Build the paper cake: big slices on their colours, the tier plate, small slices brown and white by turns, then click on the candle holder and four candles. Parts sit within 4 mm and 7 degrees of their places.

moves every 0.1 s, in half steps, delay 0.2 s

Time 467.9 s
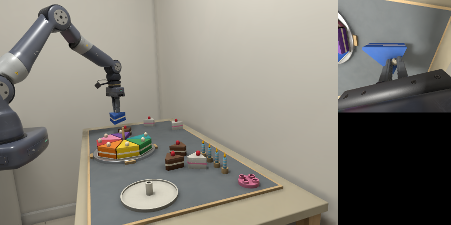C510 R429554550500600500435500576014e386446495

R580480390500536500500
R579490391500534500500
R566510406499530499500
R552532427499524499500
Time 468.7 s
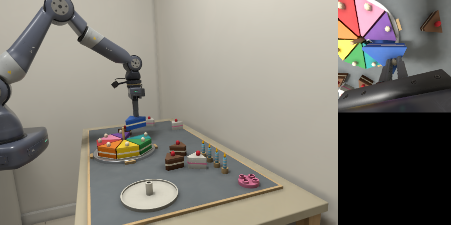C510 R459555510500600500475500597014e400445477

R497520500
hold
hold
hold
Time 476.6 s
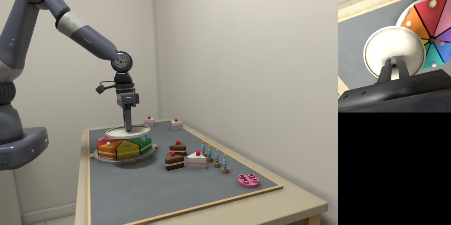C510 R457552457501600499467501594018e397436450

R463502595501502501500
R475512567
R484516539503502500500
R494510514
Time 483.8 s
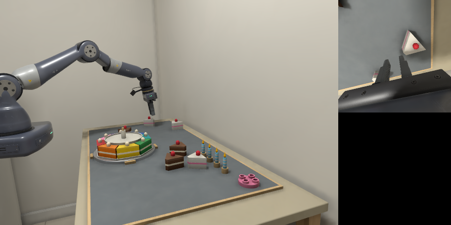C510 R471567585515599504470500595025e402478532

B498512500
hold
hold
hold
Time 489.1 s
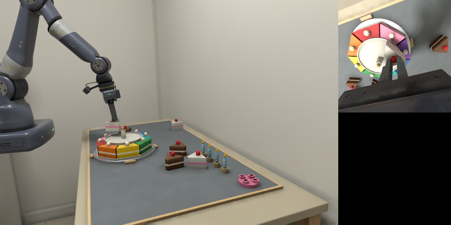C510 R437554494514599505469500595014e375431490

hold
hold
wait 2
R500502500
hold
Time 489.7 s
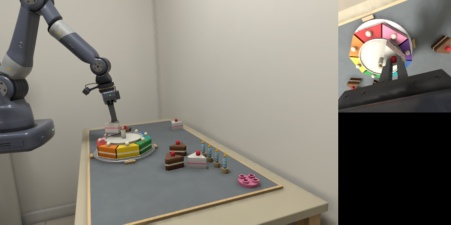C510 R437554494514599504469500595014e375431490

hold
hold
R506504495
R513510488
R510514488
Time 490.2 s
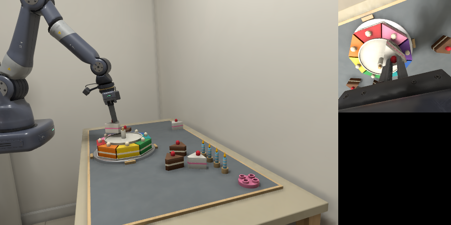C510 R438554494514599504469500595014e375431490

R506512492499500499500
R503510497
R500510500
R499510501
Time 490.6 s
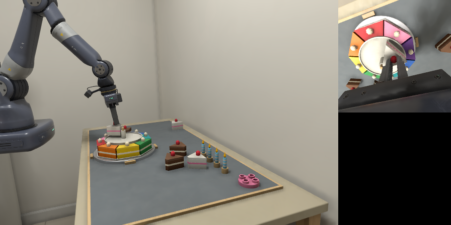C510 R440557492515599504469501595014e378433489

R499508499
R499504499
hold
hold
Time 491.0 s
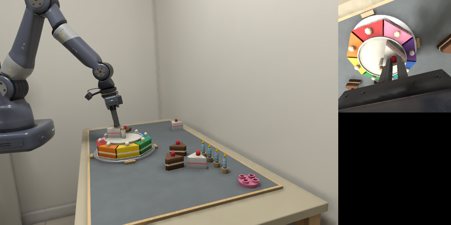C510 R440559492515599504469501595014e380434489

R497500500500500500511
hold
hold
hold
R500486500
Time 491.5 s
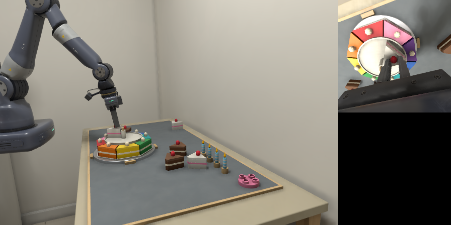C510 R440559492515599504469501595024e380434490

R500462500
R498452513
R497460535500498503500
R496478566500496506500
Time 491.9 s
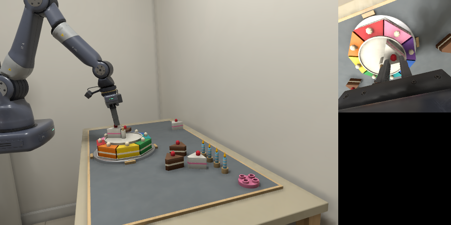C510 R440556492515599504469501595025e377432490

R495494597497494508500
R494508620495492510500
R492522630497492511500
R493538627498494510500
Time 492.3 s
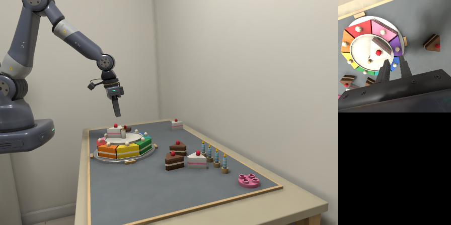C510 R440550506511599503466501594025e375431495

R496554622498494510500
R495568603498494507500
R496578572498496504500
R497574541500498503500
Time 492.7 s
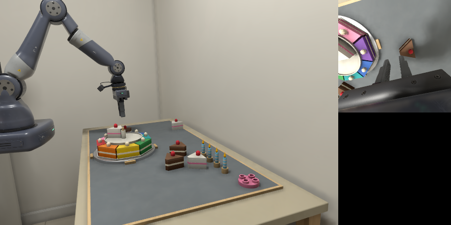C510 R439560537502600500461501592025e385442514

R499556514
R500532500
R500512497
hold
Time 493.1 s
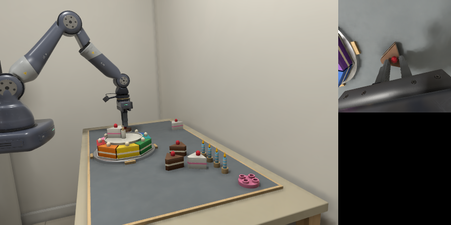C510 R438575545500600499459501591025e392450521

hold
R497498497
hold
R499498499500500500495
hold
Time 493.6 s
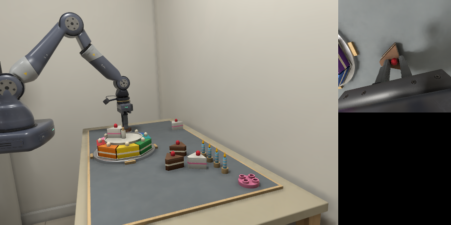C510 R438575545501600499459501591025e392450521

hold
R499498499500500500495
hold
R499500499500500500495
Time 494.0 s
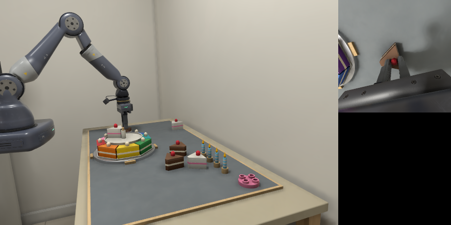C510 R438575545500600499459501591020e392450521

hold
R499498499501500499496
R499486496501500499505
R500464494
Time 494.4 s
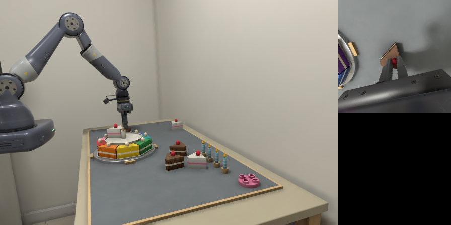C510 R438575545500600499459501591014e392450521

R505438479500508500500
R512420454500518500500
R520414427500528500500
R526416405499536501500
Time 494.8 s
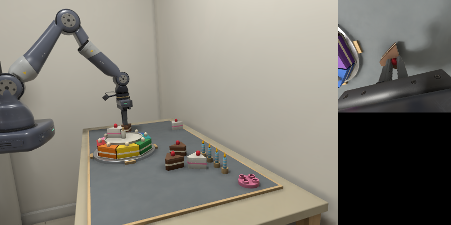C510 R439568543501600500461501592014e388445518

R531422389499542501500
R531434384500544500500
R532452388500544500500
R529478402500538500500
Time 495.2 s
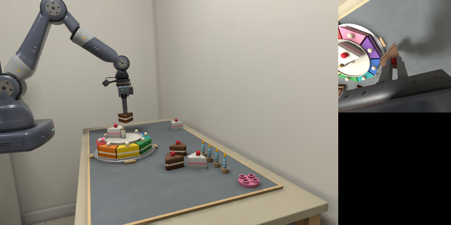C510 R444550524500600500486500599014e382437505

R521510426497530500500
R513538447497522500500
R508550471499512499500
R502546487
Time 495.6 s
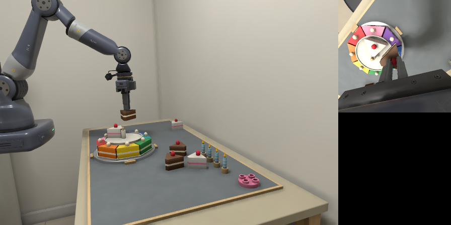C510 R451546501500600499517501599014e384437494

R500530497
hold
R497500500
hold
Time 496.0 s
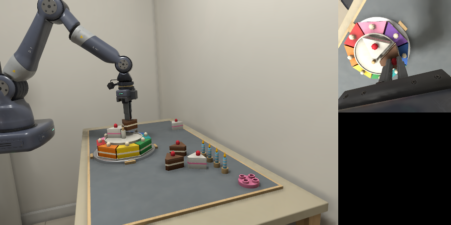C510 R452555499500600499520501598014e388440494

hold
R496506487
R494512479501500501500
R494514481
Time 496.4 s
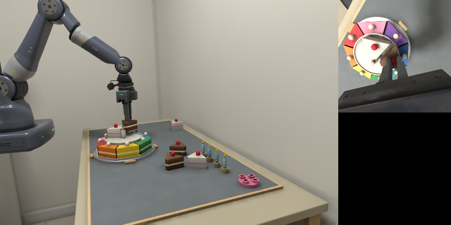C510 R451555499500600499520501598014e388439494

R496512490
R499512496
R499510499
R499508499
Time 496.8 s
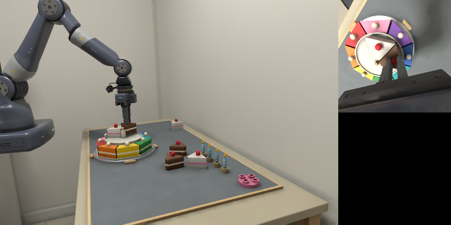C510 R450558495500600500520500598014e389440492

R499506499
R499504499
hold
hold
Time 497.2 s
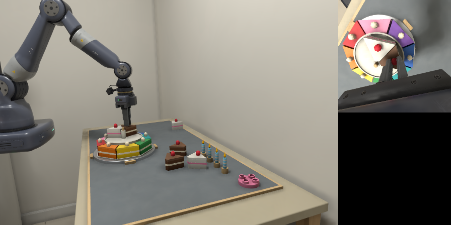C510 R451560495500600500520501598014e391441492

R497500500500500500511
hold
hold
hold
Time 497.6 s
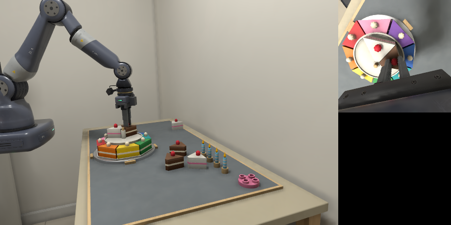C510 R450560495500600500520500598023e391441492

R499486499
R499464499
R507454510499498499500
R520458528499496496500
